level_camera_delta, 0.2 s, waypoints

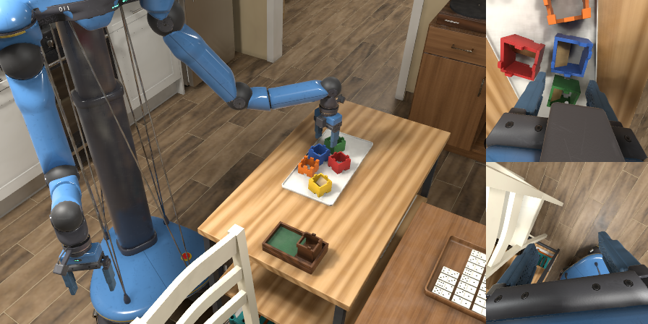R -434 1054 759, 10 97 -22, -100 10 -3, 94. L 272 1116 1441, 0 100 0, -63 0 77, 66. Base. Camera 1201, -2 65 76, 100 4 0

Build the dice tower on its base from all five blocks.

R500500500 L490528492501499501500 B500500500
